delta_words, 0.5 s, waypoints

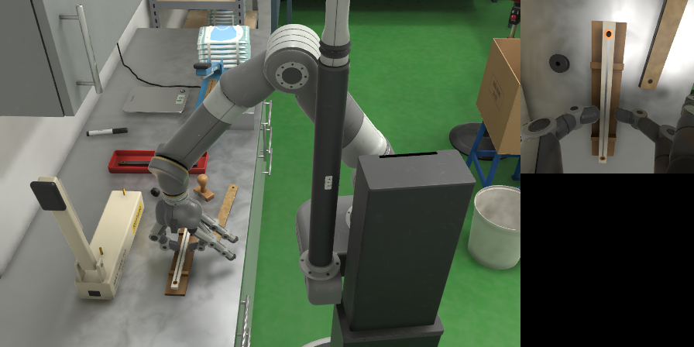R -216 1051 986, 0 100 0, 100 0 -7, 21, tips 0 -23 158, 30 124 158, 0 21 160, -30 124 157. Base. Camera 1980, -1 63 77, 100 2 0

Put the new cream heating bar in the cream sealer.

R down 1 tipaway 0 close 12t500502500i500501499m500490500r500500500 B500500500
